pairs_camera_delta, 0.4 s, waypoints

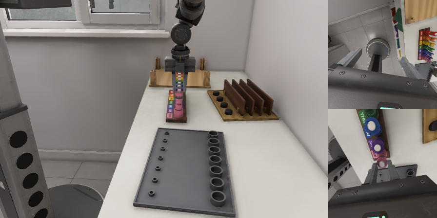R 60 -79 964, 0 91 42, 100 3 -6, 28. L -295 -492 1182, 0 91 42, 85 22 -47, 110. Camera 473, 0 -91 -42

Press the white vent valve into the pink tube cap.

R: position x=+0 y=-9 z=-4 rotation rx=+0.0 ry=+0.0 rz=-0.1 | L: position x=-1 y=+0 z=+0 rotation rx=+0.0 ry=+0.0 rz=-0.1
